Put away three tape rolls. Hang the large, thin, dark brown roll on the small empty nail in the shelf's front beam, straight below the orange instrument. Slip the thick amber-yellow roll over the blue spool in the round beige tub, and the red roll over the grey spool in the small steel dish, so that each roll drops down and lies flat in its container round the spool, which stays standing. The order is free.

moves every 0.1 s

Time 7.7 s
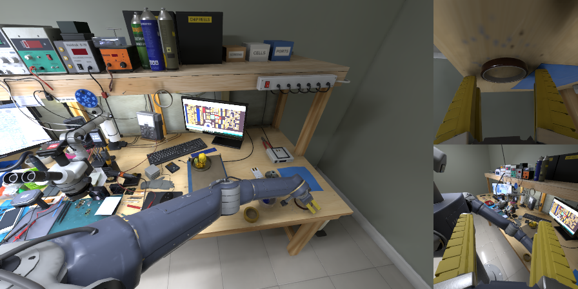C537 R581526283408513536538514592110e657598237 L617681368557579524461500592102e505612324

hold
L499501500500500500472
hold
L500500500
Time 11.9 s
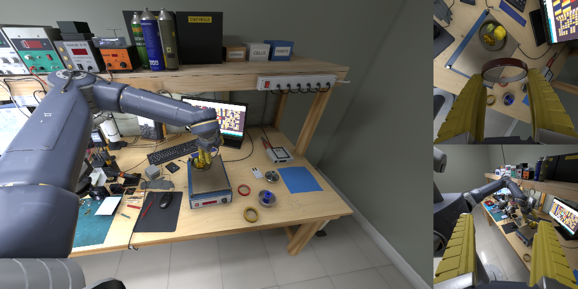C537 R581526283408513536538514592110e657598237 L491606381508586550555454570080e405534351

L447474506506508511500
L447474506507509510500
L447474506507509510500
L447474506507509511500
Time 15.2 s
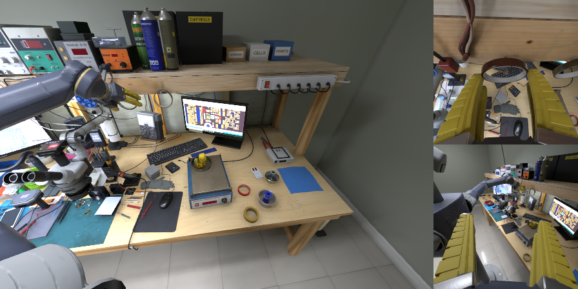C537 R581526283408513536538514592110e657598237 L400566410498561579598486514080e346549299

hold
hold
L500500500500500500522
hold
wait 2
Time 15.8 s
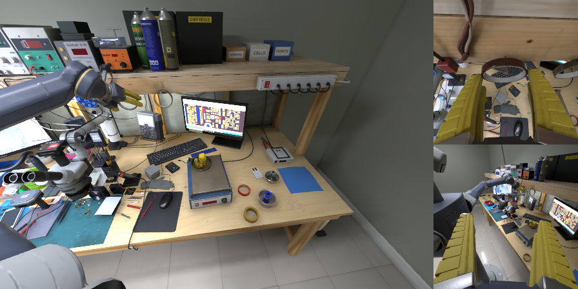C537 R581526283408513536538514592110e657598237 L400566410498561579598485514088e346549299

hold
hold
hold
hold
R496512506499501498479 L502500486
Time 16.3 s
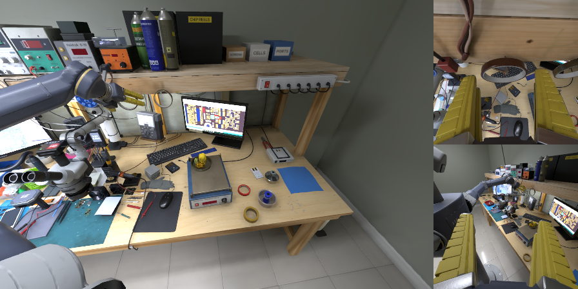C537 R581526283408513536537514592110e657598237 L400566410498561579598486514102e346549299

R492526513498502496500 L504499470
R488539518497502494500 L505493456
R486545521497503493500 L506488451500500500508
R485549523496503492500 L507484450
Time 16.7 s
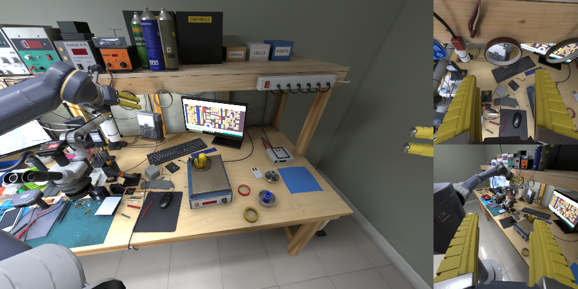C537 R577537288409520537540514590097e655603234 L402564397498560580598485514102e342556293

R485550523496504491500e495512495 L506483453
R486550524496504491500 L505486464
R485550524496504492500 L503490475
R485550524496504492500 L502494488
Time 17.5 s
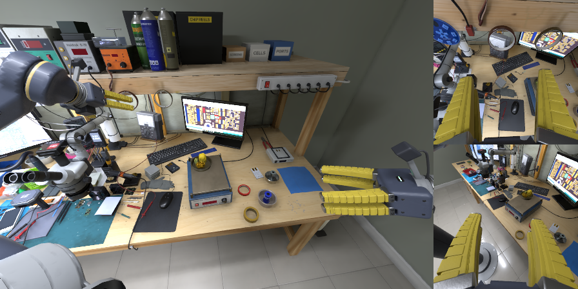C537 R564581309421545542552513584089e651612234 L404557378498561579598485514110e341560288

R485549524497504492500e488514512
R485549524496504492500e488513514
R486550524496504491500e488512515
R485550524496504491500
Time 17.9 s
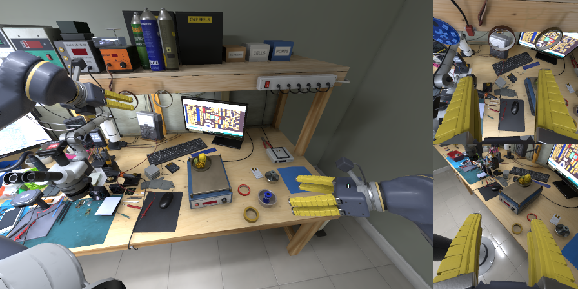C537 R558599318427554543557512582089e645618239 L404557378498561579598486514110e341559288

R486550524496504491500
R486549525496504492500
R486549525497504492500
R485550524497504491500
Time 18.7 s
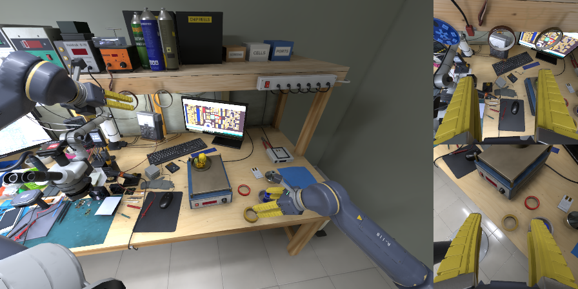C537 R545643339448574542567505574089e630628254 L404557378498561579598486514110e341559289

R485550524497504492500e473514518
R486547523497503492500e474511519
R488542520497503492500e475510517
R491533516497503494500
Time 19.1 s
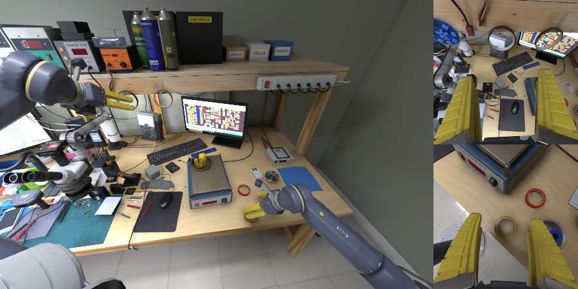C537 R540660347456581540570502572089e619634261 L404557378498561579598486514110e341559288

R493523511498502496500
R497511506
hold
R500500500
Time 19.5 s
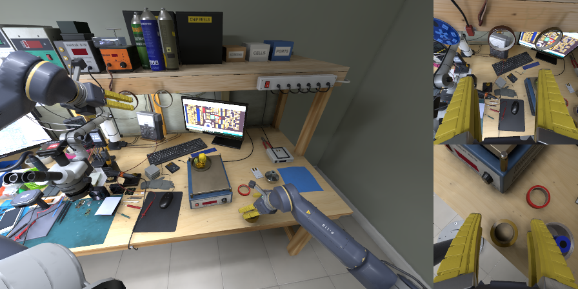C537 R538668351461583539571500570089e616635263 L404557378498561579598485514110e341559288

hold
R500502500
R501508499
R502516499
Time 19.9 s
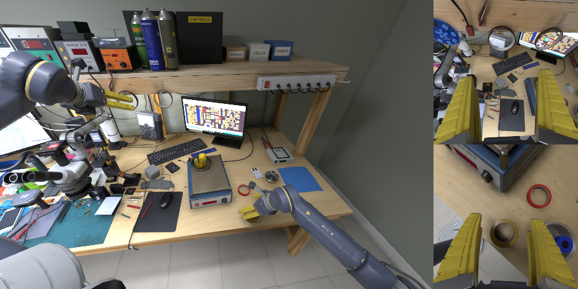C537 R538670351461583539571500570089e615636263 L404557378498561579598485514110e341559288

R503522499
R502523500
R501519500
R500514500
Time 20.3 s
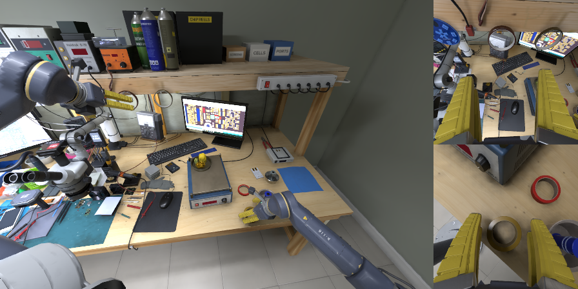C537 R539678351461584539571500570089e614639260 L404557378498561579598485514110e341559288

R500507500
R500503499
hold
hold
R500500500500500500472
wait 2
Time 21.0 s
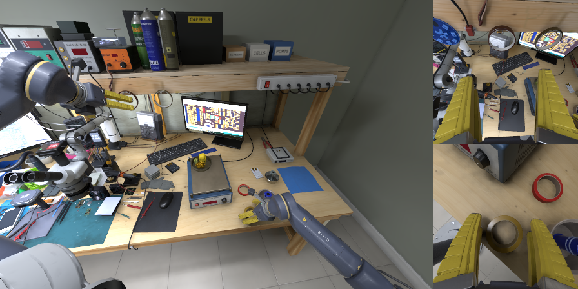C537 R539680351461583539571500570089e613639259 L404557378498561579598485514110e341559288

hold
hold
hold
hold
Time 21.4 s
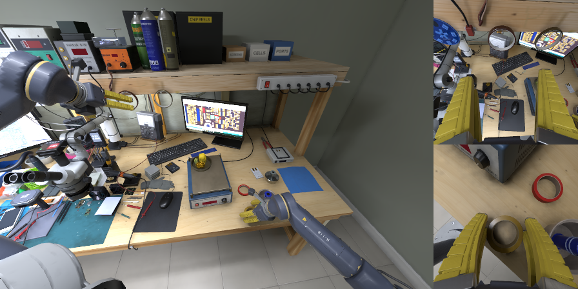C537 R539680351461583539571500570070e613639259 L404557378498561579598485514110e341559288

hold
hold
hold
R500487500500501500500
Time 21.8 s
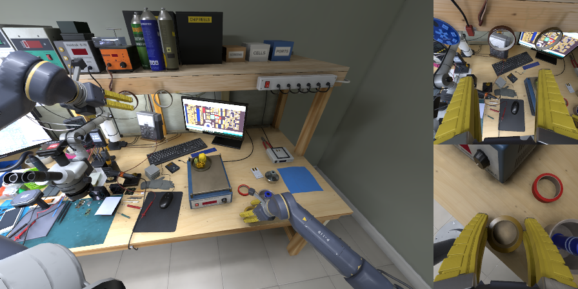C537 R539680351461584539571500570069e613639259 L404557378498561579598485514110e341559288

R501473501500502500500
R505459505500504500500
R510454510500507500500e514477518
R520458518500511500500e517472520
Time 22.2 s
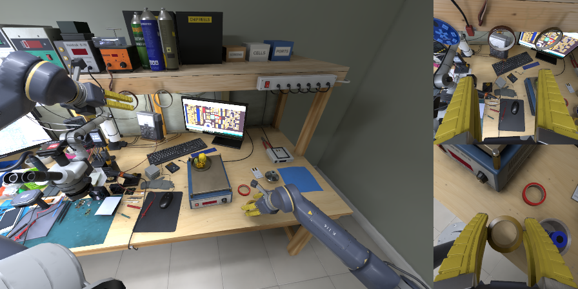C537 R540668352463583541574500567069e617633264 L404557378498561579598485514110e341559288

R529467526500514500500e518469519
R536479532500516500500e515473516
R539488535500517500500e512476514
R538497533500517500500e509481511
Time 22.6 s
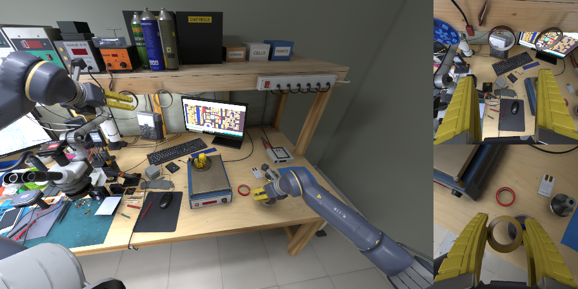C537 R554656364473584548588500548069e624622271 L404557378498561579598485514110e341559288

R534503529500515500500e506484509
R521511518501510500500e504491505
R509516508501505499500e501499501
R501512501
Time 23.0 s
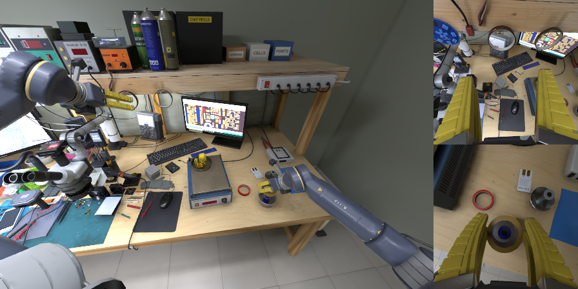C537 R563659373481584551594501534069e625618273 L404557378498561579598485514110e341559288

R499505499500501500500
hold
hold
R501506499499502501500
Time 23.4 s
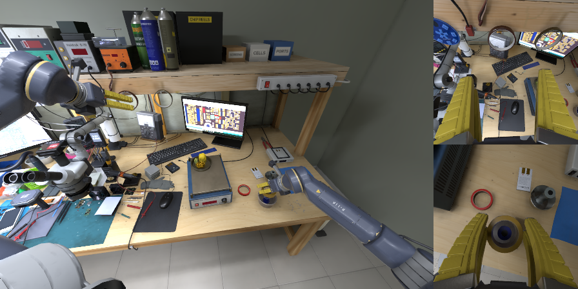C537 R564661373482583552594500533069e625619272 L404557378498561579598485514110e341559288

R503512498498504503500
R503518498499504503500
R501520499
R500519500500501500500
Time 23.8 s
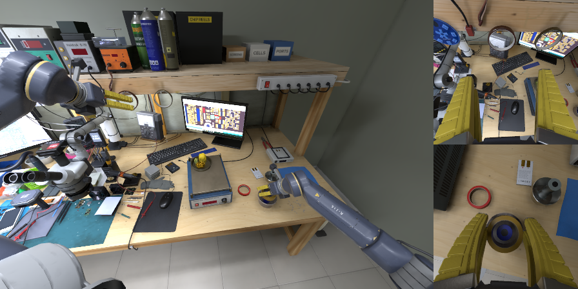C537 R564666372481584551596504529069e624622270 L404557378498561579598485514110e341559288

R500515500
R501508500
hold
R500500500
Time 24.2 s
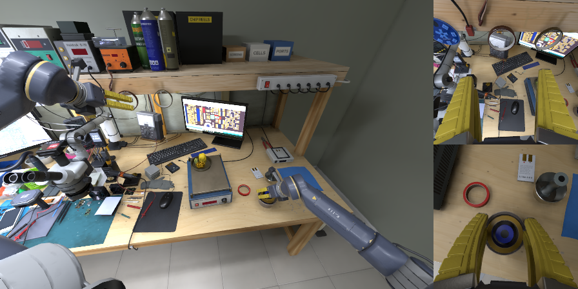C537 R564671372482584551596504528069e622624270 L404557378498561579598485514110e341559288

hold
R500500500500500500513
hold
hold
hold
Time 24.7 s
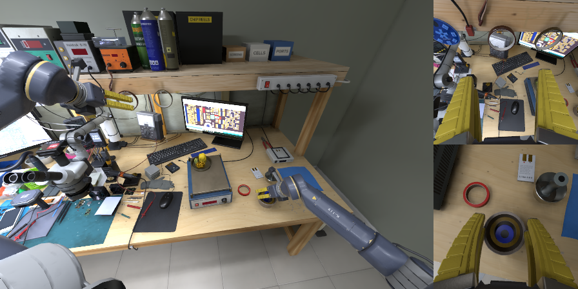C537 R564671372482584551596504528084e622624270 L404557378498561579598485514110e341559288

hold
hold
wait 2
R500486500500500500504
R497472502
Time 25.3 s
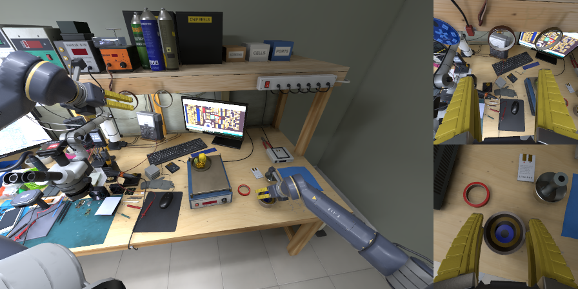C537 R564670372482584551596504528084e623623270 L404557378498561579598485514110e341559288

R485468509501499500500
R471477516502498499500e488485526
R460495523502498499500e478490531
R457511525502498499500e471494531
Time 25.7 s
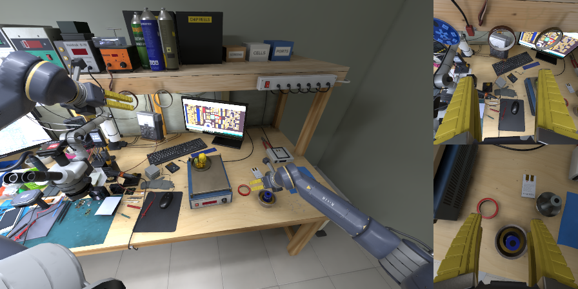C537 R555660378482583553595502530089e619618279 L404557378498561579598486514110e341559289

R457521525502497499500e467499527
R461520523503497499500e470498524
R470516517e477496519
R479511512502499500500e483497513
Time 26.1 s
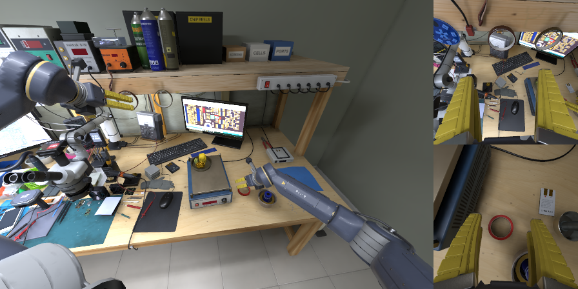C537 R539668387481582555594500533089e607616290 L404557378498561579598486514110e341559288

R490506506
hold
hold
hold
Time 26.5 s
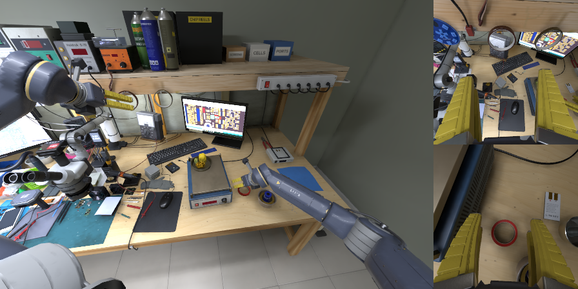C537 R536669389480581555594500534089e604616291 L404557378498561579598485514110e341559288

R501509499
R502518499
R503524498
R502523499
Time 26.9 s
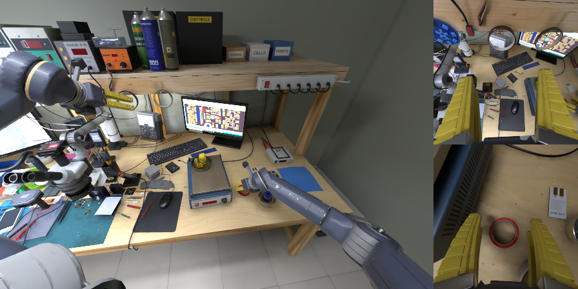C537 R537675388480581555594500534089e603619289 L404557378498561579598485514110e341559288

R501519499
R500514499
R500507500
hold
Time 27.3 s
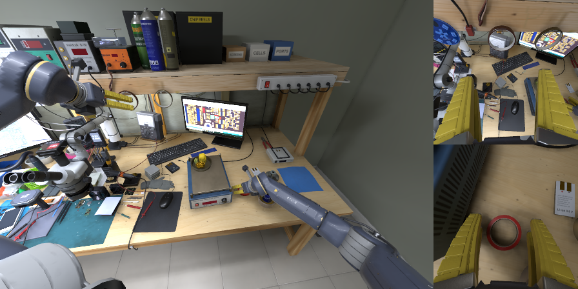C537 R537682388480581555594500534089e602622288 L404557378498561579598485514110e341559288

hold
hold
R500500500500500500470
hold
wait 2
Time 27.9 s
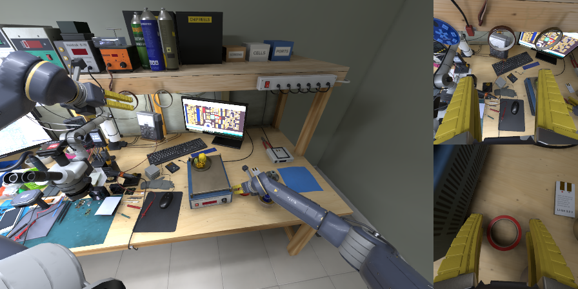C537 R537682388480581555594500534080e602622288 L404557378498561579598485514110e341559288

hold
hold
hold
hold
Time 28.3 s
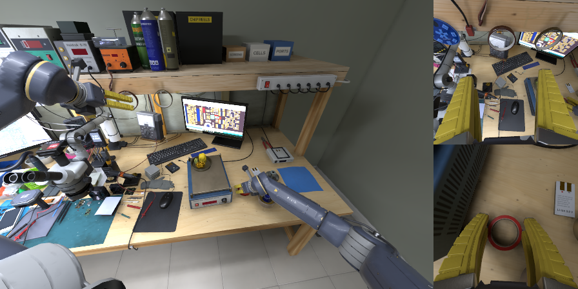C537 R537681388480581555594500534067e602622288 L404557378498561579598485514110e341559288

hold
hold
R501487501
R505475503
R518469509500501500500
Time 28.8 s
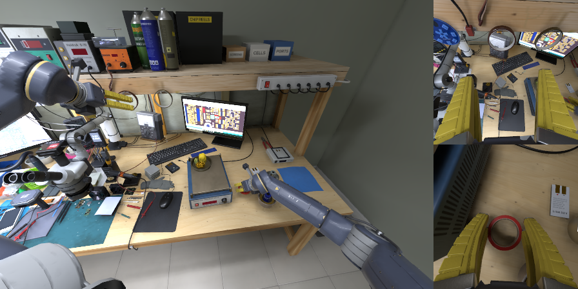C537 R537678388480581556594500534067e603620289 L404557378498561579598485514110e341559288

R532472515499502500500
R542476520500502500500
R544480522500502500500
R545482522500502500500
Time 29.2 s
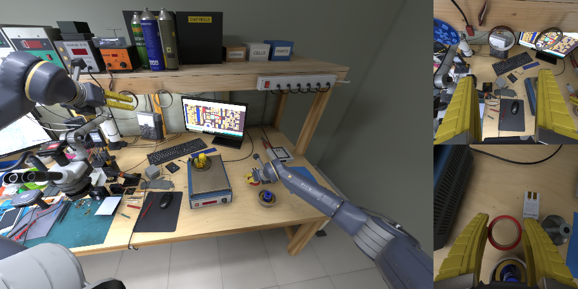C537 R553667396482581556595500531067e610612290 L404557378498561579598485514110e341560288

R545482523500502500500
R546482522500503500500
R546483522
R543487521500502500500
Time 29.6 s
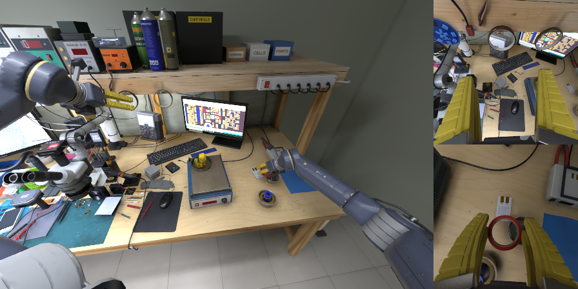C537 R572659405483581556596500528067e614605292 L404557378498561579598485514110e341559288

R536494518501502499500
R522505511501502499500
R509513505
R501512501
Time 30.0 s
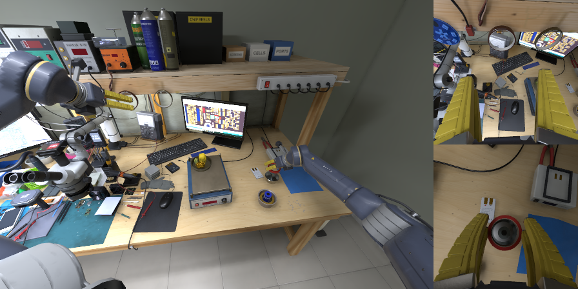C537 R582659410485581557596500526067e613603294 L404557378498561579598485514110e341559288

hold
hold
hold
R501509498
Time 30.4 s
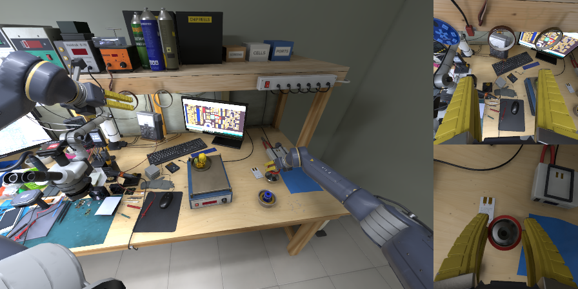C537 R582661410485581557597499526067e613604294 L404557378498561579598485514110e341559288

R501517496
R501523497
R500522499
R500520500
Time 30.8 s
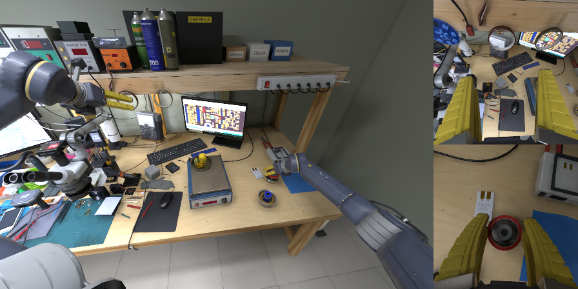C537 R582671409485581557597500526067e611608293 L404557378498561579598485514110e341559288

R500516500
R500508500500500500500
R500503500
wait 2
R500500500500500500515
hold
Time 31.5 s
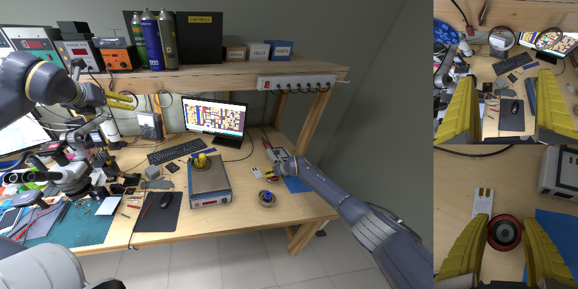C537 R582674409485581557597500526067e609610293 L404557378498561579598485514110e341559288

hold
hold
hold
hold
